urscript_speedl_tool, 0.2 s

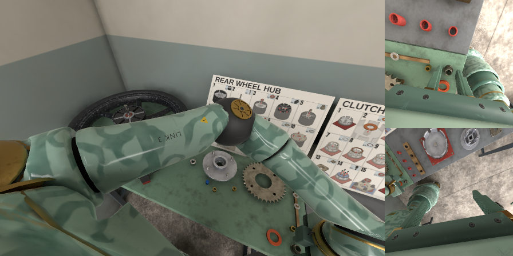R 522 189 -167, 0 100 1, 82 1 -57, 110. L 287 505 45, 0 100 0, -42 0 -91, 33. Base. Head 35 45. Camera 530, 0 71 71, 100 0 0

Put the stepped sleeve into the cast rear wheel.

speedl(in_tool([0.000, 0.000, 0.000, 0.00, 0.00, 0.00]), a=5) # right
rq_move(0) # right
speedl(in_tool([0.002, -0.003, 0.011, -0.01, -0.01, 0.00]), a=5) # left
rq_move(190) # left
set_base([0.000, 0.000, 0.00])
set_head([0.00, 0.00])
